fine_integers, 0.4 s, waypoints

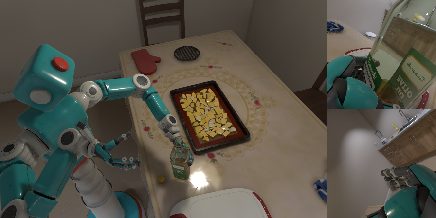R 382 -11 1223, 67 73 12, 74 -66 -10, 63, tips 10 -8 81, 14 69 82, 3 70 83, -8 70 80, -19 69 68. L 413 166 920, 26 -91 -33, -96 -28 3, 59, tips 7 0 83, 14 -72 81, 2 -67 83, -9 -68 80, -19 -70 67. Camera 636 -228 1681, -39 57 -72, 86 51 -7
38157,-1070,122290,-16139,-6139,-17389,6340,984,-762,8133,1393,6941,8211,260,6984,8272,-828,7006,8028,-1857,6864,6761,41343,16636,91951,16987,-12463,11773,5939,707,-34,8266,1398,-7187,8085,174,-6738,8251,-909,-6803,7973,-1887,-6959,6699

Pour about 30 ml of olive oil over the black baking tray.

38205,-1069,122262,-16134,-6128,-17395,6340,982,-761,8133,1394,6941,8211,259,6984,8273,-830,7005,8029,-1858,6863,6762,41531,20256,92951,18515,-9084,12843,4436,1410,-4522,7255,1291,-3711,8325,266,-5408,8202,-805,-6008,8045,-1887,-6777,6793
